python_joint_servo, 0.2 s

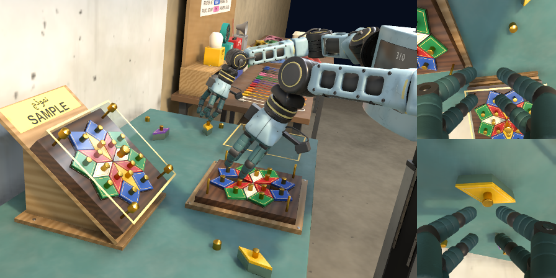R joints 44 81 -58 94 -97 52 88, 514 -452 72, 41 9 -91, -22 98 0, 21, tips 18 -19 131, 19 18 131, -19 18 131, -19 -18 131. L joints 105 63 -108 119 -98 60 119, 496 190 174, 37 -21 -91, 50 87 0, 22, tips 18 19 132, 19 -19 131, -19 -18 131, -19 18 131. Torso joints 713. Base. Camera 659 967 522, -11 -93 -36, -99 8 10
right.servo_j([0.775, 1.422, -1.021, 1.639, -1.687, 0.903, 1.543])
right.gripper.move(0.021)
right.move_thumb(0.018, -0.019, 0.131)
right.move_index(0.019, 0.018, 0.131)
right.move_middle(-0.019, 0.018, 0.131)
right.move_ring(-0.019, -0.018, 0.131)
left.servo_j([1.830, 1.100, -1.884, 2.078, -1.713, 1.050, 2.069])
left.gripper.move(0.022)
left.move_thumb(0.018, 0.019, 0.132)
left.move_index(0.019, -0.019, 0.131)
left.move_middle(-0.019, -0.018, 0.131)
left.move_ring(-0.019, 0.018, 0.131)
torso.move(0.713)
base.move(0.000, 0.000, 0.000)

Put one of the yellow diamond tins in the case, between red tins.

right.servo_j([0.777, 1.419, -1.020, 1.641, -1.691, 0.905, 1.548])
right.move_thumb(0.018, -0.018, 0.131)
right.move_index(0.019, 0.018, 0.130)
right.move_middle(-0.019, 0.018, 0.130)
right.move_ring(-0.019, -0.018, 0.130)
left.move_thumb(0.019, 0.019, 0.132)
left.move_index(0.019, -0.019, 0.132)
